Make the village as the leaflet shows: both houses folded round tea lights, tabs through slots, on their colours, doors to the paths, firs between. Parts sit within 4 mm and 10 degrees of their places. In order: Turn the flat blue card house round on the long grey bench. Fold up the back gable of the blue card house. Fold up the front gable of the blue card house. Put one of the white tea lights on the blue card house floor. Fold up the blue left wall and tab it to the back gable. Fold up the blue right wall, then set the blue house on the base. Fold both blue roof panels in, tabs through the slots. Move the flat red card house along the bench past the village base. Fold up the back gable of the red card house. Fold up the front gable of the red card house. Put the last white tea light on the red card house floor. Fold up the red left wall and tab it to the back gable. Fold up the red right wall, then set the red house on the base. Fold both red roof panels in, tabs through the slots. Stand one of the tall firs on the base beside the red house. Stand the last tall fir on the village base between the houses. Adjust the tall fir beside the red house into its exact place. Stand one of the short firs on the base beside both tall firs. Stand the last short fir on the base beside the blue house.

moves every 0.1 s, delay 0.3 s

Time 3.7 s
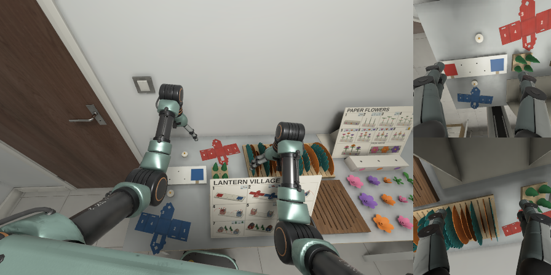C550 R566657337500600500401500513126t500425646i512574647m488574647e557623262 L466641368500600500599500487126t500575645i512426647m488426647e454609294

R500499499 L500499499
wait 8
R502497500502500500500 L501499499500502500500t500499500i500501500m500501500
R514485504512500499500 L509499500500514500500t500495500i500505500m500505500
R528472509522500497500 L518499502500527500500t500491500i500509500m500509500
R535466511526500496500 L523499502500533500500t500488500i500512500m500512500
R536466512528500496500 L524499502501534500500t500490500i500511500m500511500
R536466512528500497500 L523499503501534500500t500492500i500511500m500511500
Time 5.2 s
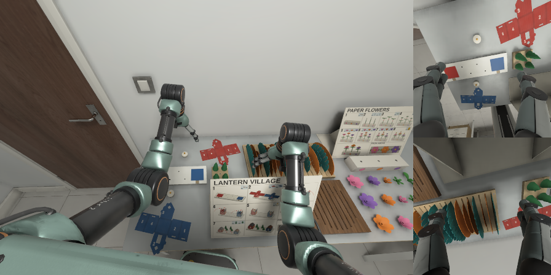C550 R572651339502599516401500513126t500425646i512574647m488574647e563625257 L470641369500600500595500468122t500570646i512431647m488431647e457608294

R535466513528500497500 L521500503500535500500t500494500i500511500m500511500
R535465514529500496500 L522500503500535500500t500495500i500511500m500511500
R532467512527500496500 L520500503500533500500t500494500i500511500m500511500
R519478507517500498500 L513499501500521499500t500493500i500504500m500504500
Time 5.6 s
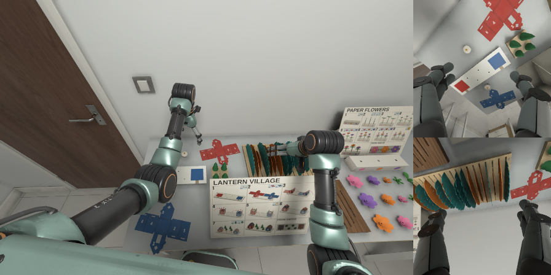C550 R587637346507585553401500513126t500425646i512574647m488574647e581625245 L479642371500600500568500427097t500559646i512445647m488445647e463605296

R506491502 Lt500492500i500504500m500504500
R499498500502500500500 L499500499t500491500i500503500m500503500
L497500499500500500500t500496500i500507500m500507500
Lt500501500i500502500m500502500
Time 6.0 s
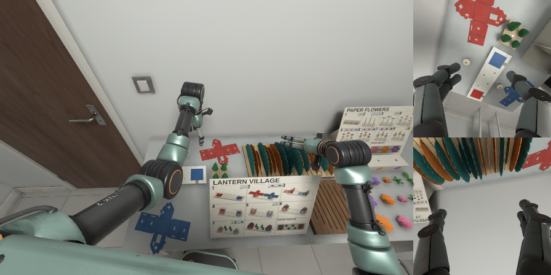C550 R596627351509569572401500513126t500425646i512574647m488574647e594621237 L485642372500600500542500409081t500551646i512453647m488453647e465602297

Lt500498500
Lt500491499i500507499m500507499
Lt500498500i500499500m500499500
R498498498 Lt500494500i500504500m500504500
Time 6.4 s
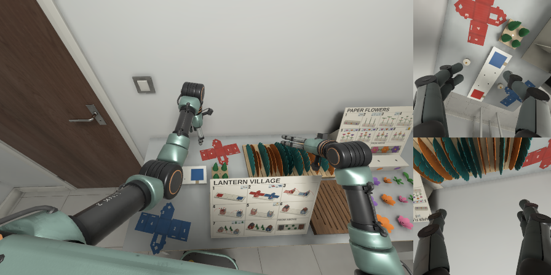C550 R596627350509568573401500513126t500425646i512574647m488574647e596621235 L485642372500600500542500409073t500548646i512457647m488457647e466602297

L498498498t500503500i500495500m500495500
hold
hold
hold
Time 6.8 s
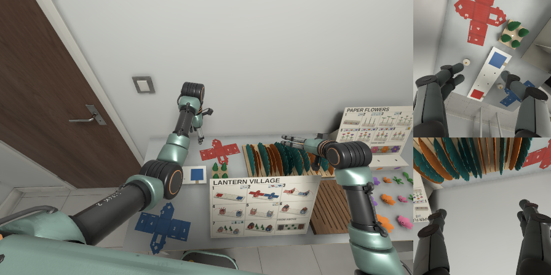C550 R596627350509568573401500513126t500425646i512574647m488574647e595621235 L485642372500600500542500409065t500542646i512460647m488460647e466602297

B498501499
B492503497
B484507493
B475512489
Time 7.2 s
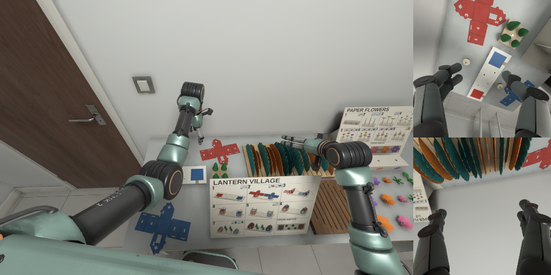C550 R596627350509568573401500513126t500425646i512574647m488574647e595621235 L485642371500600500542500409072t500545646i512456646m488456646e466602296

B467516485
B459519482
B453522480
B447525477
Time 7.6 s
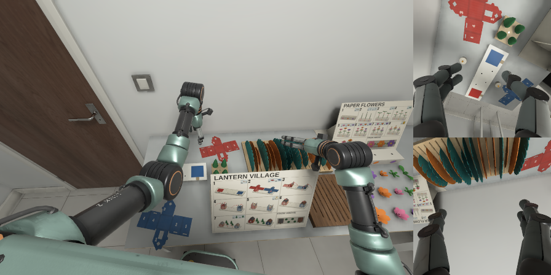C550 R595628349509568572401500513126t500425646i512574647m488574647e595621234 L485642371500600499542500409072t500545646i512456646m488456646e465603295

B443527475
B439529473
B436530472
L498499498 B434531471
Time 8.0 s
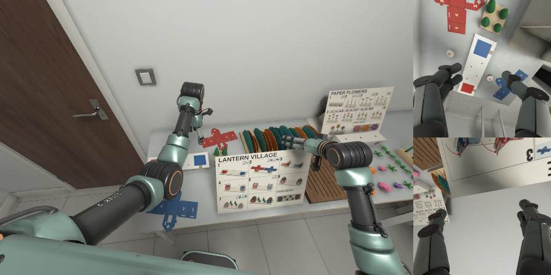C550 R596627350509568573401500513126t500425646i512574647m488574647e595621235 L485642371500600500542500409072t500545646i512456646m488456646e465602296

B435531472
B437531472
B439530473
B442528474
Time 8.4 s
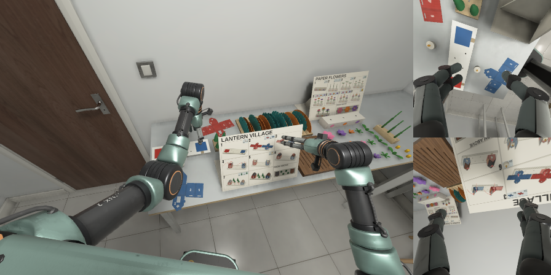C550 R596627350509568573401500513126t500425646i512574647m488574647e595621236 L485641372500600500542500409072t500545646i512456646m488456646e466603297

B448525477
B452523479
B457520481
B466515485
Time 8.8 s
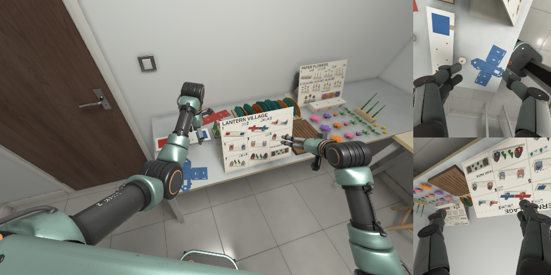C550 R596627351509568573401500513126t500425646i512574647m488574647e596621237 L485641372500600500542500409072t500545646i512456646m488456646e466602298

B474512488
B482508492
B491504496
B497504497
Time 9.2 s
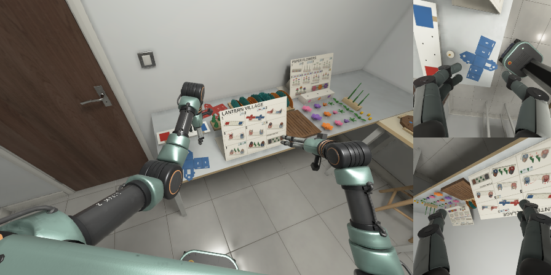C550 R596627351509568573401500513126t500425646i512574647m488574647e596621237 L485641372500600500542500409072t500545646i512456646m488456646e466602299

B498511494
B495522487
B492534480
B490544475
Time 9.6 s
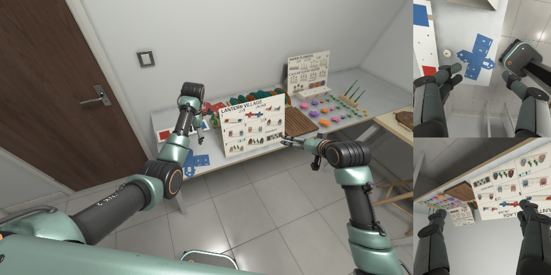C550 R596628350509568572401499513126t500425646i512574647m488574647e594621236 L485642372499600500542500409072t500545646i512456646m488456646e464602297

B488553470
B487559466
B486563463
B486566461
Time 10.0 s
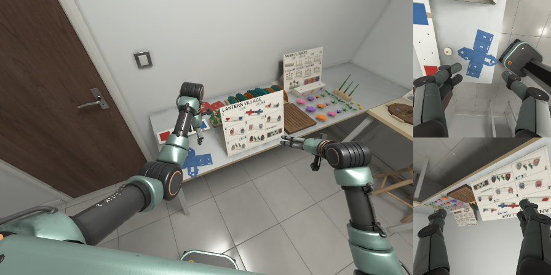C550 R595627350509568573401500513126t500425646i512574647m488574647e594621236 L484641371500600500542500409072t500545646i512456646m488456646e465603297

B486568460
B487564462
B487561464
R500499499 B488555467
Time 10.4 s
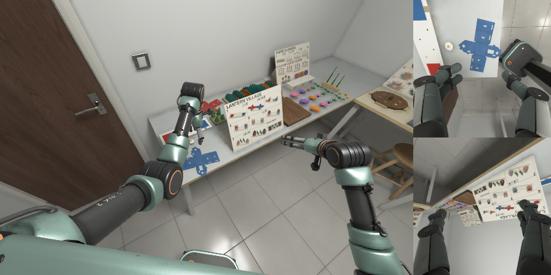C550 R596627350509568573401500513126t500425646i512574647m488574647e595621236 L485642372500600500542500409072t500545646i512456646m488456646e465602297

B489548472
B491538477
B493528483
B496517489
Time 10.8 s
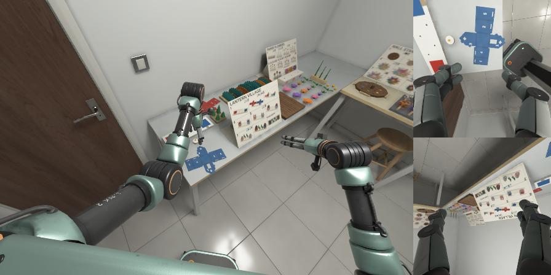C550 R596627350509568573401500513126t500425646i512574647m488574647e597621236 L486642372500600500542500409072t500545646i512456646m488456646e467602297

hold
hold
hold
hold
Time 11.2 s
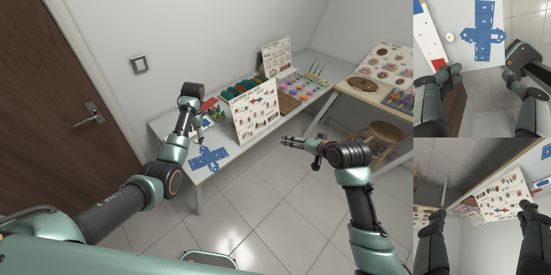C550 R596627350509568573401500513126t500425646i512574647m488574647e597621236 L486642372500600500542500409072t500545646i512456646m488456646e467602297

hold
hold
hold
hold
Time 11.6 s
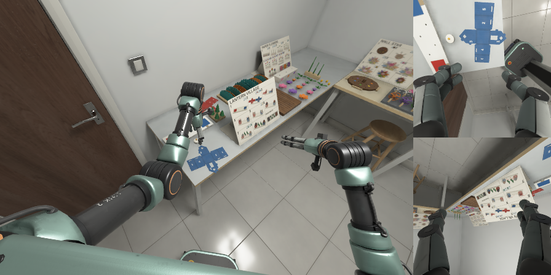C550 R596627350509568573401500513126t500425646i512574647m488574647e595621235 L485642371500600500542500409072t500545646i512456646m488456646e465602296

hold
hold
hold
R498500499 L498501499
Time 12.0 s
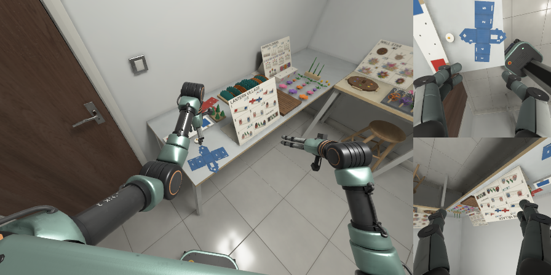C550 R596627350509568573401500513126t500425646i512574647m488574647e596621235 L485642372500600500542500409072t500545646i512456646m488456646e466602297

R498505499e499507502 L498506498e500506501
R499512499e499515502 L499513498e500513501
R500519499e500520502 L500518499e500518502
R500523499e498522500 L500522500e499520502
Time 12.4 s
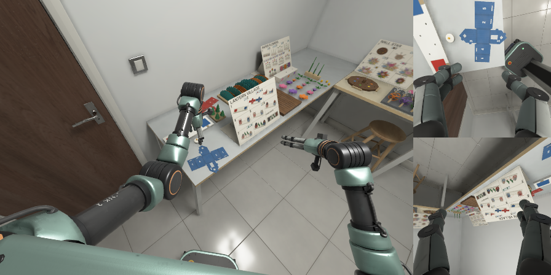C550 R596628350509568573401500513126t500425646i512574647m488574647e595621235 L485642372500600500542500409072t500545646i512456646m488456646e466603297

R499526499e497523499 L499526499e499521501
R499523498e497523500 L498524498e499521500
R499520498e498522501 L498521498e499521501
R499518499e499521502 L499519499e500519502
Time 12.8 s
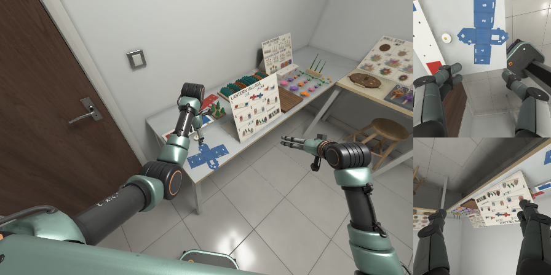C550 R596629350509568573401500513126t500425646i512574647m488574647e595621235 L485643372500600500542500409072t500545646i512456646m488456646e466603296

R499519499e499521503 L499519499e500519502
R499519499e499522502 L499519499e500519502
R499520499e499522502 L499520499e500520502
R499520499e499522502 L499520499e500520502
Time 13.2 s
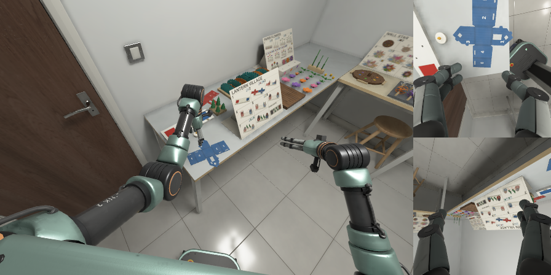C550 R596629350509568573401500513126t500425646i512574647m488574647e595621235 L485644371500600500542500409072t500545646i512456646m488456646e466603296

R499519499e499522502 L499520499e500520502
R499520499e499522502 L499520499e500520502
R499520499e499522502 L499520499e500520501
R499520499e499522502 L499520499e500520501
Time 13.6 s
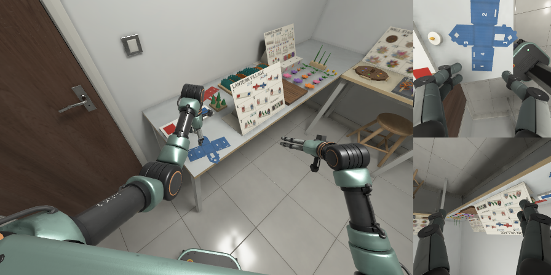C550 R596629350509568573401500513126t500425646i512574647m488574647e595621235 L485643372500600500542500409072t500545646i512456646m488456646e466603296

R499520499e499522502 L499520499e500520501
R499517499e500521503 L499518499e500520502
R499512499e501519504 L499513499e500517503
R499506499e501512504 L500506499e500510502
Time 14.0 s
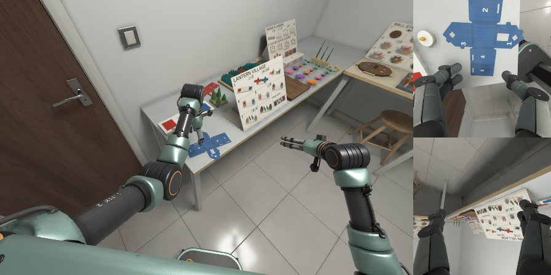C550 R596629350509568573401500513126t500425646i512574647m488574647e595621235 L485643372500600500542500409072t500545646i512456646m488456646e466603296

hold
hold
hold
hold
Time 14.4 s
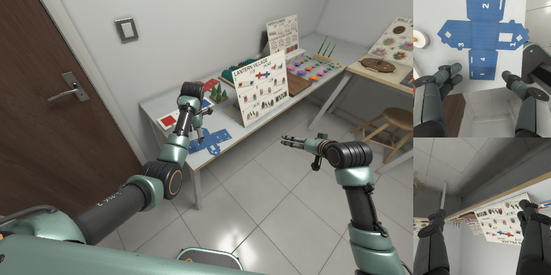C550 R596627350509568573401500513126t500425646i512574647m488574647e596621235 L485641372500600500542500409072t500545646i512456646m488456646e466602297

L499502499
L500511499
L500520499
L501525499
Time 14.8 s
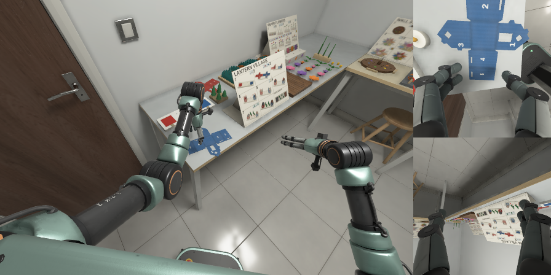C550 R596627350509568573401500513126t500425646i512574647m488574647e596621236 L485642372500600500542500409072t500545646i512456646m488456646e466602297

L501524499
L500521499
L499518499501499500500
L499512499
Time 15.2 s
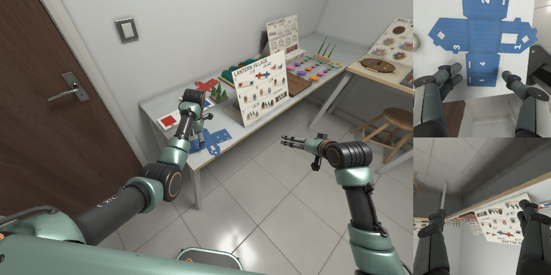C550 R596627350509568573401500513126t500425646i512574647m488574647e596621236 L486651372500600499542500409072t500545646i512456646m488456646e465604296

L499507499t500497496i500503496m500503496
L499504499t500496500i500503500m500503500
L499505499t500491499i500507500m500507500
L499506499t500486498i500510499m500510499
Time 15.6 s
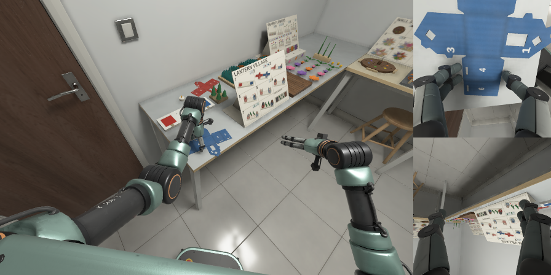C550 R596627350509568573401500513126t500425646i512574647m488574647e596621236 L486656372500600500543501410071t500545645i512457646m488457646e465605295

L499508499t500486497
L499510498
L499510498t500493498i500505498m500505498
hold
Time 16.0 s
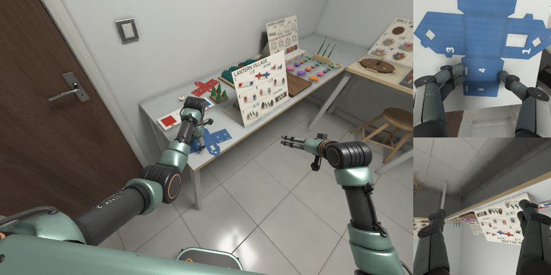C550 R596627350509568573401500513126t500425646i512574647m488574647e595621236 L486657373500600501543501410056t500536643i512463644m488463644e465605296

hold
hold
L499506498
L499503498
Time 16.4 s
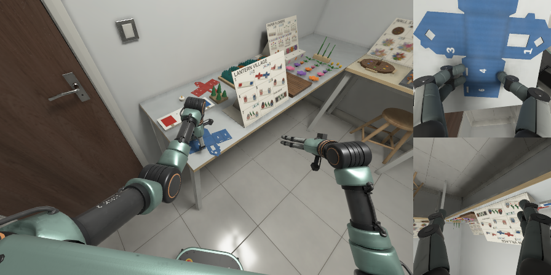C550 R596627351509568573401500513126t500425646i512574647m488574647e595621237 L486657373500600501543501410056t500536642i512463643m488463643e465604296

L499501498
L499498498
L499495498
L499492498t500492498i500506499m500506499
L499484498
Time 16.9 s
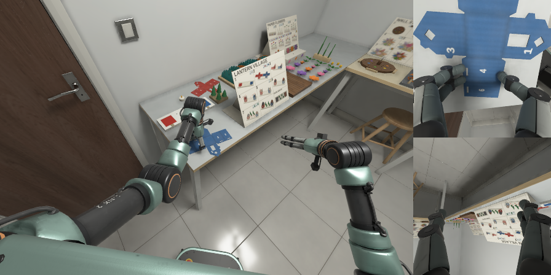C550 R596627350509568573401500513126t500425646i512574647m488574647e595621236 L486657372500600500543500410056t500536642i512463643m488463643e465605295

L499477499
L499473500
L499475499
L500484499
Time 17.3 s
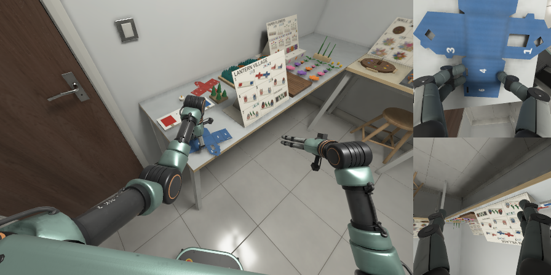C550 R596627350509568573401500513126t500425646i512574647m488574647e596621236 L486653371500600500543500410056t500536642i512463643m488463643e465604295

hold
L499499499
hold
R498499500500501501500t500502500i500499500m500499500 L499499499500501500500
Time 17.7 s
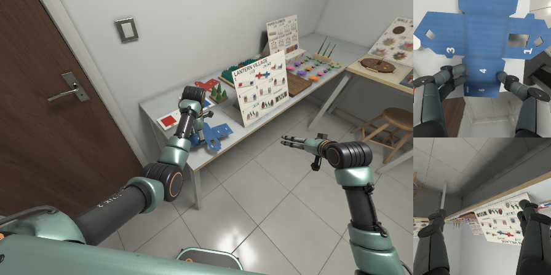C550 R596627350509568573401500513126t500425646i512574647m488574647e596621236 L486645372500600500543500410056t500536642i512463643m488463643e466603296

R491501503497504506500t500506503i500495502m500495502 L500499500500508500500
R484504507494508511500t500503500i500497500m500497500 L501498501500516500500
R479505509492511514500t500504501i500497501m500497501 L502498502500520499500
R478505509492511514500t500513503i500491503m500491503 L502498502500520499500
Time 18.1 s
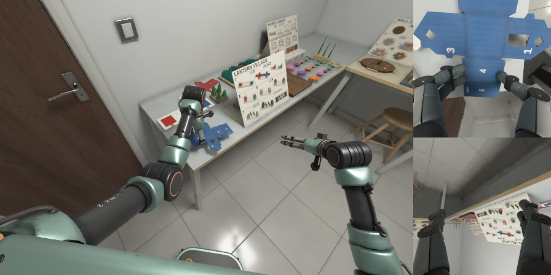C550 R595628351508570571401497515126t500427646i512572647m488572647e593622237 L486645372499600500539500408056t500536642i512463643m488463643e466603296

R478505508492511514500t500502499i500497499m500497499 L502498502500520500500
R479505508492511514500t500500498i500499498m500499498 L503498501500520500500
R480505508492511514500t500497497i500502498m500502498 L503498501500519500500
R480505509492511515500t500501499i500498499m500498499 L503498502500520500500
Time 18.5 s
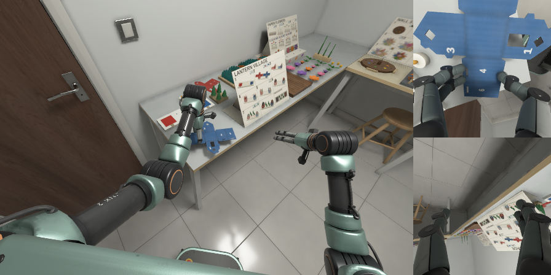C550 R586631354504579562407480532112t500436649i512565649m488565649e581624249 L488644373500600500511500401056t500536642i512463643m488463643e467601297

R479506509492511515500t500503500i500496500m500496500 L502498502500520500500
R480506508492510514500t500504500 L502498501500519500500
R480505508492511514500t500504500i500496500m500496500 L502498501500520500500
R480505508492511514500t500507500i500496500m500496500 L503498501500520500500
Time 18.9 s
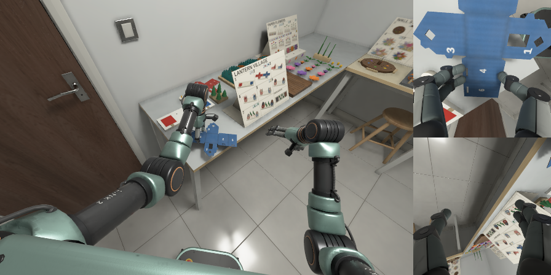C550 R578634358496585552420466549112t500435646i512564647m488564647e573623258 L489644374500600500482500402056t500536642i512463643m488463643e467600298

R480506508492510514500t500503500 L503498502500519500500
R480506508492510514500t500505500i500496500m500496500 L502498502500519500500
R480505508492511514500t500506500i500496500m500496500 L502498501500520500500
R480506508492511515500t500505500i500492500m500492500 L503498501500520499500
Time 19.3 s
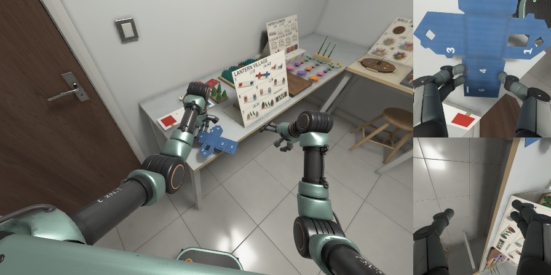C550 R569637361485589543437458565102t500441646i512560647m488560647e569620266 L490643375499600500455500411056t500536642i512463643m488463643e468598300

R480506508493511515500t500500501i500498500m500498500 L503498501500519499500
R480506508493511514500t500508501i500491501m500491501 L502498501500519500500
R480506508492511514500t500503500i500496500m500496500 L502498502500520500500
R480506508492511514500t500508499i500493500m500493500 L503498502500520500500
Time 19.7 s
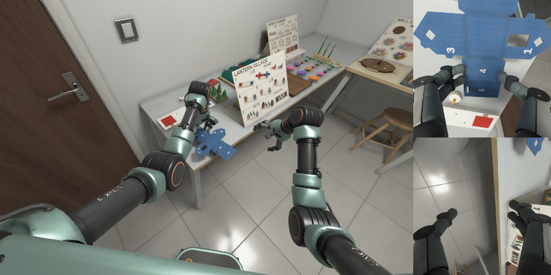C550 R560640365472589536458455579091t500445646i512554647m488554647e567617271 L492643376500600499431500427056t500536642i512463643m488463643e468596301

R480506508493510514500t500505499i500498499m500497499 L503498501500520500500
R480506508493510514500t500507499i500497499m500497499 L503497501500518500500
R481506508492511515500i500496500m500496500 L501498500500511500500
R481506508493511514500i500495500m500495500
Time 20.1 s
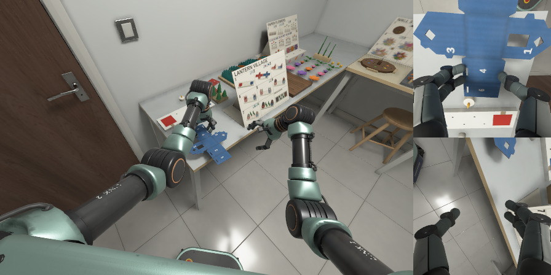C550 R552643369460586531480459589078t500452646i512548647m488548647e565614275 L493643377500600499413499450056t500536642i512463643m488463643e469594302

R480506508493511514500t500499500i500495500m500495500
R480506507492511514500t500504500i500495500m500495500
R480506507492511515500i500495500m500495500
R480506507493511515500i500495500m500495500
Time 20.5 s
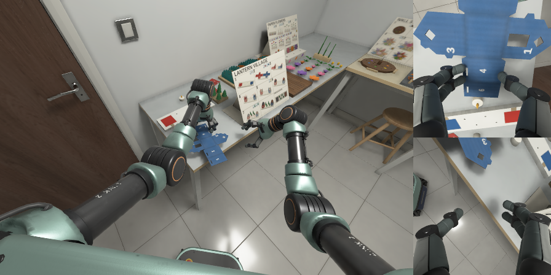C550 R543646373447580529502467594070t500457646i512543647m488543647e564612277 L493642377499600499409499459056t500536642i512463643m488463643e469593302

R480507507493511515500t500505500i500495500m500495500 L500499498500501500500
R481506507493510513500t500505500i500495500m500495500
R488503504495506508500t500505500i500495500m500495500
R495500501t500506499i500495499m500495499 L499499499
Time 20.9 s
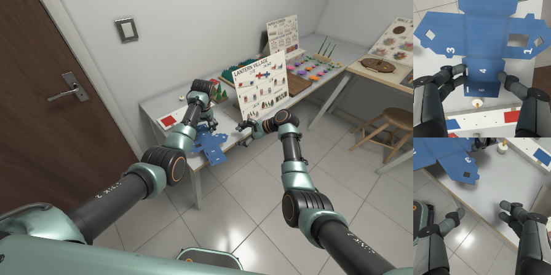C550 R535649376435570530523481595060t500461646i512538647m488538647e563611279 L493643377499600499409499460056t500536642i512463643m488463643e469593302

Rt500514497i500489498m500489498
Rt500501500i500499500m500499500
Rt500497501m500502501 B500501500
B497509501
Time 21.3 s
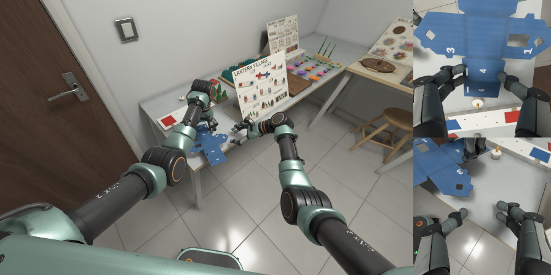C550 R532650377432567530529488595045t500469645i512531646m488531646e562610280 L493643377499600499408499460056t500536642i512463643m488463643e469593302

B493521503
B491529504
Ri500501500 B493525504
B496514502
